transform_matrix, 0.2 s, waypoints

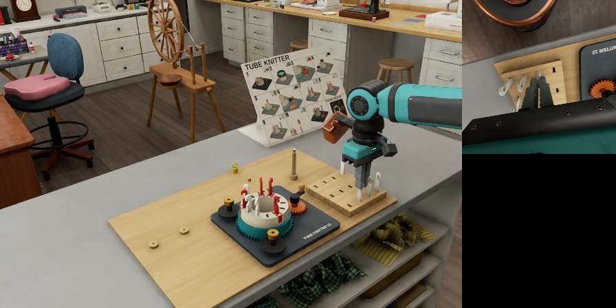R 455 17 85, 0 0 -100, 6 100 0, 5. Camera -82 839 674, 71 -54 -46, -63 -78 -5
matrix: -0.998 0.065 0.000 0.455 0.065 0.998 -0.001 0.017 0.000 -0.001 -1.000 0.085; gripper: 0.005

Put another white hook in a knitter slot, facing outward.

matrix: -0.998 0.065 -0.001 0.454 0.065 0.998 -0.001 0.016 0.001 -0.002 -1.000 0.085; gripper: 0.000
